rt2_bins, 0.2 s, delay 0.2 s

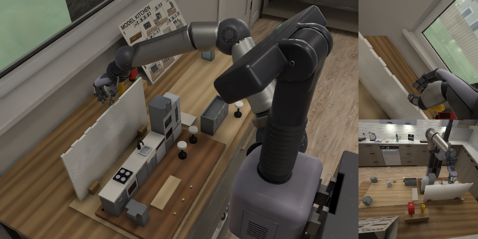R 619 -157 280, -1 1 -100, 100 6 -1, 16, tips 13 26 103, 18 54 105, 3 57 105, -10 58 102. Base. Camera -2 459 993, 36 -62 -69, -88 -47 -4

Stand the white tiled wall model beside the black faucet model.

0 128 128 128 128 128 128 181 128 128 128 128 128 128 128 128 128 128 128 128 128 128 128
